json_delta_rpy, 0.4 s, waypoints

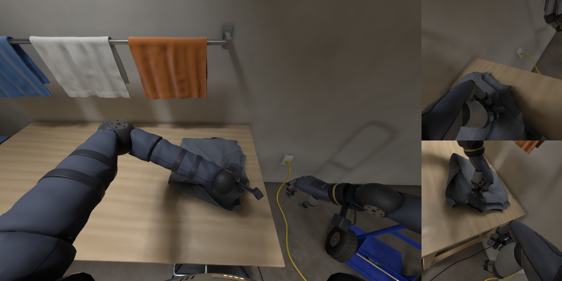R 336 -314 902, 0 0 -100, 83 56 -1, 26, tips 15 26 124, 21 67 125, 4 68 125, -12 68 121, -27 70 109. L 426 -100 863, 5 -2 -100, -90 44 -6, 0, tips 14 -39 125, 19 -55 127, 4 -54 125, -13 -49 122, -28 -49 109. Base. Head 0 46. Camera 131 0 1424, 70 0 -72, 0 -100 0

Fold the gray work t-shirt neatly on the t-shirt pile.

{"right": {"position": {"x": -0.1, "y": 0.1, "z": 0.2}, "grip": 0.28, "thumb": {"thumb_x": 0.1, "thumb_y": -0.3, "thumb_z": 0.1}, "index": {"index_x": 0.0, "index_y": -0.1, "index_z": 0.1}, "middle": {"middle_x": 0.0, "middle_y": -0.3, "middle_z": 0.3}, "ring": {"ring_x": 0.0, "ring_y": 0.4, "ring_z": 0.0}, "little": {"little_x": 0.1, "little_y": 0.5, "little_z": 0.0}}, "left": {"position": {"x": 2.3, "y": 3.0, "z": 17.8}, "rotation": {"roll": 0.5, "pitch": 0.5, "yaw": 0.0}, "thumb": {"thumb_x": 4.7, "thumb_y": -36.6, "thumb_z": -18.4}, "index": {"index_x": 0.2, "index_y": 21.1, "index_z": -9.3}, "middle": {"middle_x": 0.6, "middle_y": 9.2, "middle_z": -4.6}, "ring": {"ring_x": 0.4, "ring_y": 1.7, "ring_z": -0.8}, "little": {"little_x": 0.1, "little_y": 0.1, "little_z": 0.0}}}
